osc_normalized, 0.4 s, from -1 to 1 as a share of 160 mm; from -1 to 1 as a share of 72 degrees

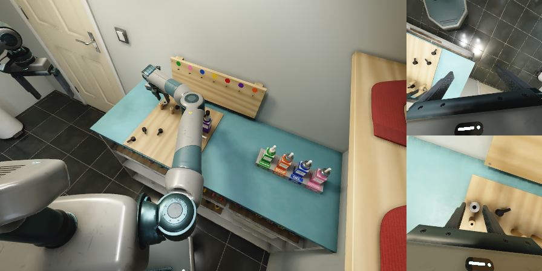R 842 -150 55, 26 -12 -96, -40 -92 0, 52. L 640 291 306, 0 0 -100, 0 100 0, 128. Base. Camera -26 -279 894, 56 -9 -82, -11 -99 4

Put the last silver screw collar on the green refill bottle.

[-0.003, -0.013, -0.001, 0.000, 0.000, 0.000, 0.19, 0.000, 0.000, 0.000, 0.000, 0.000, 0.000, -1.00, 0.000, 0.000, 0.000]
